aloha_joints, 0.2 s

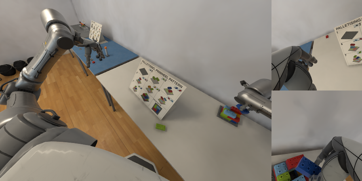R joints 51 62 -60 91 42 -93 112, 689 -491 140, 1 0 -100, 30 -95 0, 13, tips 15 30 134, 17 71 135, 7 48 68, -11 46 60. L joints 13 70 20 133 71 -99 38, 494 458 366, 0 0 -100, -100 0 0, 104, tips 9 10 133, 25 -112 135, 7 -113 135, -11 -113 131. Torso joints 729. Base. Camera 127 32 665, 61 27 -75, 40 -91 0
[0.225, 1.221, 0.343, 2.329, 1.235, -1.728, 0.656, 1.00, 0.009, 0.010, 0.133, 0.025, -0.112, 0.135, 0.007, -0.113, 0.135, -0.011, -0.113, 0.131, 0.886, 1.083, -1.045, 1.583, 0.737, -1.622, 1.960, 0.13, 0.015, 0.030, 0.134, 0.017, 0.071, 0.135, 0.007, 0.048, 0.068, -0.011, 0.046, 0.060, 0.729, 0.000, 0.000, 0.000]

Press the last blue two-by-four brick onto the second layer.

[0.224, 1.220, 0.345, 2.329, 1.236, -1.727, 0.656, 1.00, 0.009, 0.010, 0.133, 0.025, -0.112, 0.135, 0.007, -0.113, 0.135, -0.011, -0.113, 0.131, 0.927, 0.990, -1.034, 1.500, 0.760, -1.759, 2.080, 0.00, 0.021, 0.068, 0.118, 0.023, 0.035, 0.119, 0.007, 0.048, 0.067, -0.011, 0.045, 0.061, 0.729, 0.000, 0.000, 0.000]
